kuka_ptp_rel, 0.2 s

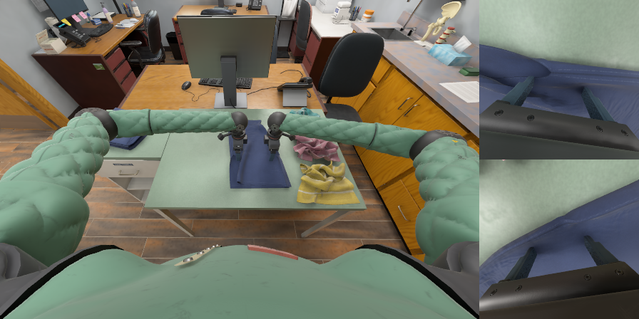R joints 63 45 -87 110 66 -81 -24, 673 -168 823, 0 0 -100, -100 0 0, 94. L joints 70 30 -96 105 68 -80 -12, 675 5 823, 0 0 -100, 100 -1 0, 93. Torso joints 761. Base. Head 0 54. Camera 138 -2 1509, 57 0 -82, 0 -100 0

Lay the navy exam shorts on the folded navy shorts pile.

R: PTP_REL {A1 -0.16, A2 -0.07, A3 -0.06, A4 -0.17, A5 -0.16, A6 0.16, A7 -0.05}
L: PTP_REL {A1 -0.15, A2 -0.03, A3 -0.06, A4 -0.14, A5 -0.15, A6 0.13, A7 -0.06}
